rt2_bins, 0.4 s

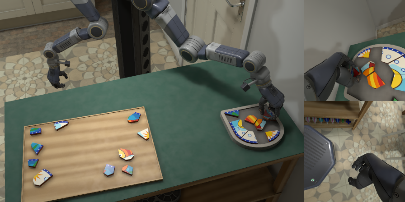R 171 -294 545, -56 0 -83, 83 0 -56, 32, tips 15 23 124, 21 70 125, 4 70 125, -12 70 122, -28 73 109. L 177 816 870, 0 0 -100, -20 -98 0, 15, tips 15 -26 124, 15 -68 125, 6 -44 66, -10 -42 59, -21 -40 53. Base. Camera 1218 882 1984, -59 -34 -74, -48 87 -2

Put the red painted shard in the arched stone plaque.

0 128 128 128 128 128 128 171 128 128 128 128 128 128 128 128 128 128 128 128 128 128 128 128 128 119 128 128 128 253 128 128 128 128 128 128 128 128 128 128 128 128 128 128 128 128 128 128
